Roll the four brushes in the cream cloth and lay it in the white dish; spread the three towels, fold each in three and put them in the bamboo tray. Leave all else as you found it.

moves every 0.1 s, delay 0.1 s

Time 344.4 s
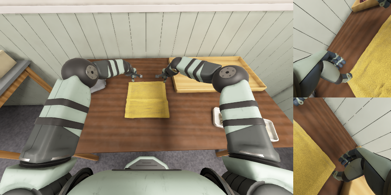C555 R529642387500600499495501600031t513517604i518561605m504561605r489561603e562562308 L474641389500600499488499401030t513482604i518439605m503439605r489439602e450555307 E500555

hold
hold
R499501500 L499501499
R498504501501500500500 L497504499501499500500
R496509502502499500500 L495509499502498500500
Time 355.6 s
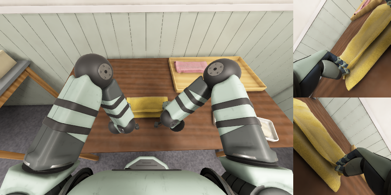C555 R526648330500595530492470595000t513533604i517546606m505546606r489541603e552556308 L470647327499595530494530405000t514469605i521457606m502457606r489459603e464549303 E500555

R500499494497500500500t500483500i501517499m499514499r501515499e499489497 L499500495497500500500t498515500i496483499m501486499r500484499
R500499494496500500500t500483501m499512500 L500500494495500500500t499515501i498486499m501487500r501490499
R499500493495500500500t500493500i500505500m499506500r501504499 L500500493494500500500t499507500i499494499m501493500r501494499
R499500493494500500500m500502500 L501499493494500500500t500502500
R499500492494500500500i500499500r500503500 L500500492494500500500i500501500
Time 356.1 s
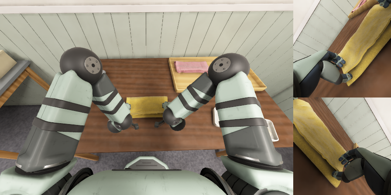C555 R526648327500597523492477597033t513516604i518562605m503562605r489560602e553551307 L470647325499597523494523403032t513483604i517438605m503438605r489439602e458545303 E500555

R500499492494500500500 L500499492494500500500
R500498491494500500500 L500499491494500499500
R499499490493500500500 L500499490494500500500
R499499489493500500500 L500499489494500500500
R500499489493500500500 L501499489493500500500
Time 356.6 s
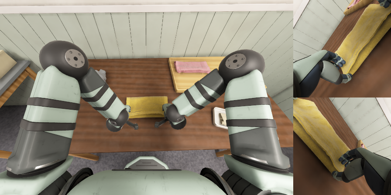C555 R526648323500599511493489599033t513517604i518562605m504562605r489562602e559547305 L470647321500599512494512401032t513483604i517439605m504438605r489438602e451540302 E500555

R500498488493500500500 L500498489492500500500
R499496489493500500500 L500496490493500500500
R499494491494500500500 L500494490494500500500
R500492493496500500500 L500492492496500500500
R500491495497500500500 L500491495497500500500
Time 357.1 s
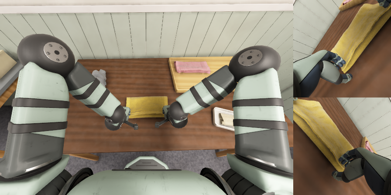C555 R526647318500600499493501600033t513517604i518562605m504562605r489562602e563544303 L470645315500600500494500400032t513483604i517439605m504438605r489438602e445536300 E500555

R500490499 L501490499
R500491501 L501491501
R500494501 L500494501
hold
hold
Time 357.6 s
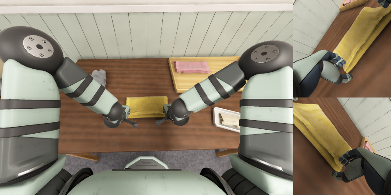C555 R526643318500600497493503600033t513517604i518562605m504562605r489562602e565540301 L470641315500600498494498400032t513483604i517439605m504438605r489438602e442532297 E500555

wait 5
R500500500t500496500i500504500m500504500r500504500 L500500500t500504500i500496500m500496500r500496500
R499500501501499500500t500493500i500507500m500506500r500507500 L501500501501500500500t500507500i500493500m500493500r500493500
R498501503502499500500m500506500 L502501503502500500500t500506500
R498502505502500500500 L503502505502501500500
R497503506503500500500 L503503506503501500500
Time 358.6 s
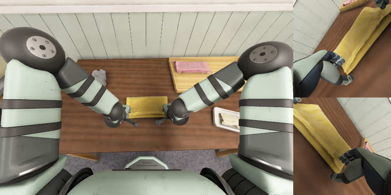C555 R525643319500600499492501600045t513511604i518568605m504568605r489568602e565540301 L471642316500600499493499400044t512489604i517433605m504432605r489432602e443532298 E500555

R497504507504499500500 L504503507504501500500
R497504506504499500500 L504504506504501500500
R498505506504499500500 L504505506504500500500
R497506506504500500500 L503506505504500500500
R497507505504500500500 L503507505504500500500
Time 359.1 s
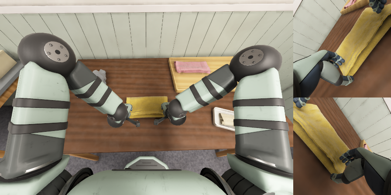C555 R524646323500600506490495599046t513510604i518569605m504569605r489569602e563543303 L472644321500600506492506400045t512490604i517432605m504431605r489431602e446535300 E500555

R498507503503500500500 L502507503503500499500
R499507502503500500500 L501508502503500500500
R499507500 L501508500
R500507499502500500500 L501507500502500500500
R500505500 L500505499
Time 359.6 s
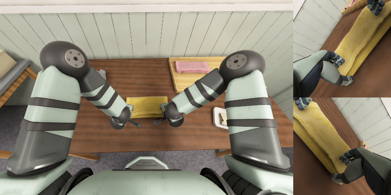C555 R523650325500599510490490599046t513510604i518569605m504569605r489569602e559548305 L473649322500599510492510401045t512490604i517432605m504431605r489431602e451541302 E500555

R500503499 L499503499
R499501499
L500500499
hold
Lm500500501
R500500499
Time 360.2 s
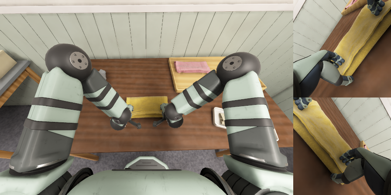C555 R523651325500599511491489599046t513510604i518569605m504569605r489569602e558549306 L473650323500599511492511401045t513490604i517432605m504431605r489431602e452543303 E500555

L500501499
R500501499m499500501
hold
R500501499 L500501499
R500501499i499500500 Li500499501
R500502499
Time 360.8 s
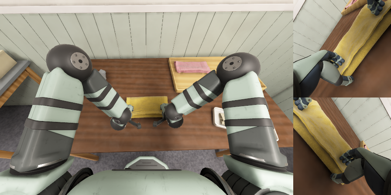C555 R523652325500599511490489599046t513510604i518569605m503568606r489569602e559550306 L473650323500599512492512401045t513490604i517432605m504432606r489431602e452543303 E500555

L500501499m499500500
hold
Ri500500501m501500500
R500502499
L500501499m500500499
hold
Rm500501500
Ri500500499 Li501499499
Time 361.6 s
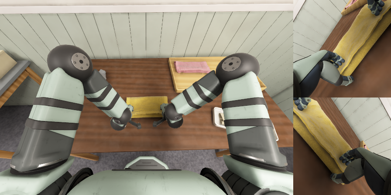C555 R523652326500599512490488599046t513510604i517568606m503568605r489569602e559550307 L473651323500599512492512401045t513490604i517432606m503431604r489431602e452543304 E500555

Rt500502500i500499499m500498500r500498500 Lt500498500i501501499m500501500r500502500
R500501500t500506500i500495499m500495500r500495500 L500500500t500495500i500505500m500504501r500505500
R499501501i500495500r500495500 L500500501t500495500
R499501501i500495500m500495500r500495500 L500500502t500495500i500505500m500504500r500505500
R500502501t500504500i500495500m500495500r500495500 L500501502t500496500i500505500m500505500r500505500
R500502501m500495500r500494500 L500501502t500496500i500505500m500505500r500505500
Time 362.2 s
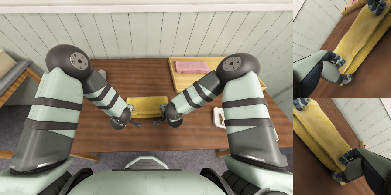C555 R523652326500599512490488599036t513515604i517564605m503563605r489564602e559550306 L473650324500599512492512401036t513484605i518436605m503436605r489436602e451543303 E500555

R500502501t500503500i500495500m500495500r500494500 L500501502500500500500t500496500i500505500r500505500
R500501501t500503500m500496500r500494500 L500501502t500496500i500505500m500504500r500505500
R500502501t500503500i500496500m500496500r500494500 L500501501t500496500i500505500m500504500r500505500
R500502501t500504500i500496500m500496500r500494499 L500501501t500495500i500505500m500504501r500505500
R500502501i500496500m500496500r500493499 L500501502t500495500i500506500m500504501r500506500
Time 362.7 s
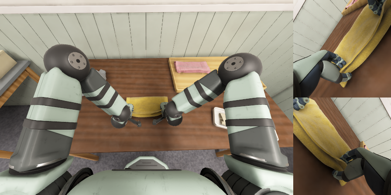C555 R523652328500599512490488599025t513519604i518558605m503557605r489555603e560550306 L473650326500599512492512401024t513480605i518443606m503442605r489444602e450543304 E500555

R500502502t500504500i500496500m500496500r500494499 L501501502t500495500i500506500m500505501r500506500
R500502502t500504500i500496500m500496500r500495500 L501502502t500494500i500507500m500505500r500506500
R500502501t500504500i500496500m500496501r500495500 L500502501t500493499i500507499m500506499r500506500
R500502500t499505500i500496500m500496501r500495500 L500502501t500492499i500508499m500506499r500506499
Rt499506500i500496500m500496500r500494500 L500502500t500497499i500508499m500506500r501507499
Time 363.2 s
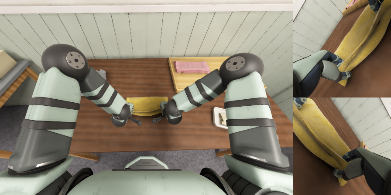C555 R523652330500599512491488599017t513522605i517552605m503551605r489549603e561550306 L474650327500599512492512401014t513476605i518449606m503449605r489453603e449543304 E500555

Rt499507500i500495500m500495500r501493499 L500501499i500503499m500505500r501506500
Rt500502499i500495500m500495500r501492499 Lm500506500r500505500
Ri500494500m500494500r501492499 Lm500507499r500505500
Ri500493500m500494500r500492499 Lm500505499r500504499
Ri500492499m500494499 Lt501483496i499509497m501505497r500500499
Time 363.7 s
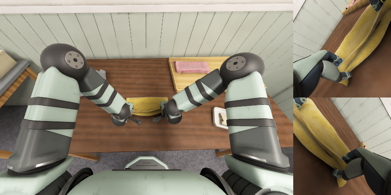C555 R523651330500599512491488599015t513520605i517549606m503547606r489543604e561550306 L474650327500599512492512401014t513478605i518451606m503453607r489459603e449543303 E500555

R500502497i500491498m501499499r500497498 Lt502471489i499516494m501508495
Rt499511498m501497498r501496498 Lt504463482i499521490m501511493r500499500
Rt501525493i499487495m501493497r502495498 Lr500501500
Rt502536485i498480490m501490495r502494497
Rt503538482i498478488m501489494r502494497 Lt504467483i499520491m500512495
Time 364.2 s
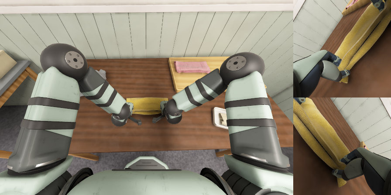C555 R523651330500599512491488599009t515522605i518544606m504543605r489540603e561549306 L474650327500599512492512401006t513472604i517454605m504453605r489458602e449543303 E500555

Lr501502500
Rt502536483i498479489 Li499520490m501513494r501503500
Rm502491496 Lt504465482i498521490
Rt502536483i498478489m502490496 Lr500503499
Rt502537483i497477488 Lm502512494
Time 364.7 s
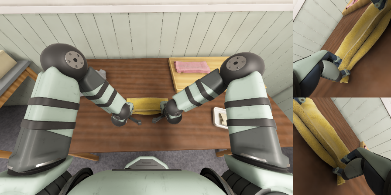C555 R523651330500599511490489599005t516524604i517542606m502540604r490538602e561549306 L474650327500599512492512401005t513472604i518455606m502455605r490460603e449543303 E500555

Rt502538482m503490495
Ri497478488m502489495 Lt504464481i498521489
R500501499 L500501499m502513494
R501499499t502539481 L500499499500500500500
R501494500502500500500 L499494500501500500500
R501487501503501500500 L499487502503500500500t504463481i498522489
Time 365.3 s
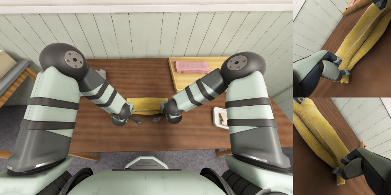C555 R523651330500599511490489599004t516523605i518541605m503539605r490538602e561549306 L474649327500599512492512401004t513473604i518455606m501457606r489461602e449542303 E500555

R500481503505501500500 L499480504505500500500
R500476505507500499500m502489494 L500476506506500501500
R500473506508500499500 L500473507508500501500i498523489m504513494
R501473507509500500500 L500474508508500500500m504513493
R501474509509500500500 L500475510509500500500t504463480i498524488m504514493
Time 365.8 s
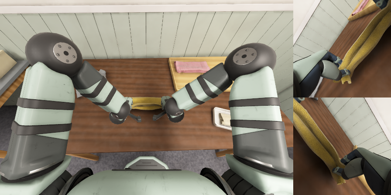C555 R523639333500597522491478597004t516524605i518541605m503539606r490538602e559542303 L473638331499597523491522403003t513472605i518455606m501456606r489461602e451535299 E500555

R500476511509500500500 L499476513509500500500
R500477513509500500500i496477487m501488493 L499476514509500500500
R500477514508501500500 L499477516508500500500
R501477516508501500500e506492495 L500478517508500500500
R501479517509500500500e508496497 L500479518509500500500m503515492
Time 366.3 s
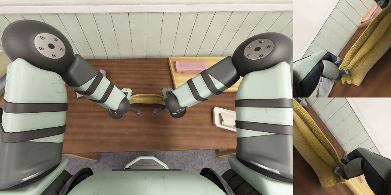C555 R523627340500593537491463593004t517524605i518542605m503540606r490538602e557535300 L473626339499593537491537407003t513471605i518455606m501456607r489461602e451528294 E500555

R501481519509500500500t501538481 L500481519509499500500
R501483519508500500500 L500483520508499500500
R501483520508500500500 L500484520508500500500
R500484520508500500500 L499485521507500500500
R500485521507500500500 L499485522507500500500
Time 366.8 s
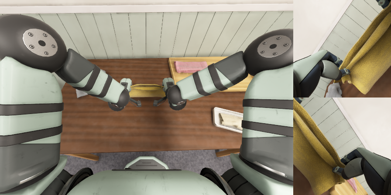C555 R523618352500587550491450586004t517525605i518542606m503540607r490538602e561533298 L473616350499586550491550414003t513471605i518454606m503455608r489461602e450526293 E500555

R500486523507500500500 L499486524507500500500e489501502
R501486524507500500500 L499486524507500500500m502516491
R501488524506500500500 L499488525506500500500
R501489524506500500500 L499489525506500500500
R500490525507500500500 L499490525507500500500
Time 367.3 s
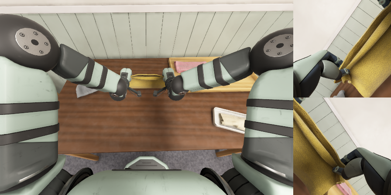C555 R524611365500580560491441580004t517525605i518542606m503541607r490538602e563532296 L473609364499580559491559420003t513470604i518454607m503455608r489461603e446526293 E500555

R500491525507500500500 L499492525507500500500
R500494525506500500500 L500494526506500500500
R500495525506500500500 L499495526506500500500
R500496526505500500500 L499496526506500500500
R501497526505500500500 L500497526505500500500
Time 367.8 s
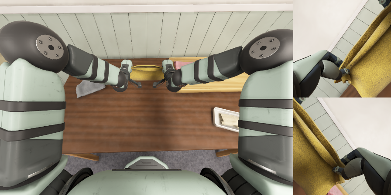C555 R523607379500573568491432573004t517526605i519543606m503541607r490538602e560533298 L473606378499574568491567427003t514470604i518454607m502454608r489461603e448529295 E500555

R501497526505500500500 L500497526505500500500
R500498525504500500500 L500497525504500500500
R500499523504500500500 L499498523504500500500
R501499519503500500500 L499499519504500500500
R500499512502500500500 L500500513
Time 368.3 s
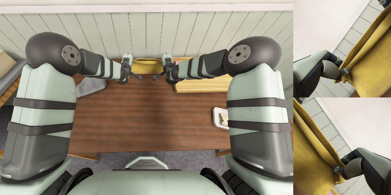C555 R523606392500568573491427568004t517526605i519543606m503541607r490538602e555537301 L473604392499568573491573432003t514470604i518454607m502454608r489461603e451535299 E500555

R500499506502500500500 L500500506
L499500501
R500500499
R500500499 L499499499
hold
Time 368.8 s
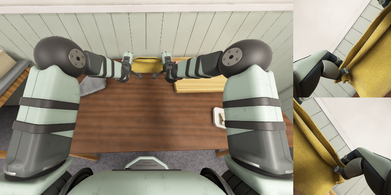C555 R523606395500567574491426567004t517526605i519543606m503541607r490538602e553539302 L473604395499568574491573433003t514470604i518454607m502454608r489461603e452537300 E500555

hold
L500499499501500500500
hold
hold
hold
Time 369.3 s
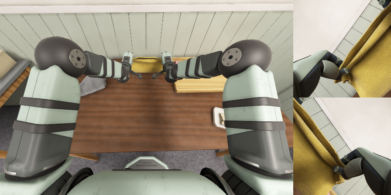C555 R523606395500567574491426567004t517526605i519543606m503541607r490538602e553540302 L473605395499567574491574433003t514470604i518454607m502454608r489461603e452538300 E500555

hold
hold
hold
hold
hold
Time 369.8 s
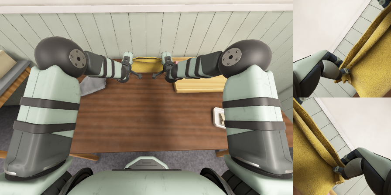C555 R523606395500567574491426567004t517526605i519543606m503541607r490538602e553540302 L473605395499567574491574433003t514470604i518454607m502454608r489461603e452538300 E500555

hold
hold
hold
hold
hold
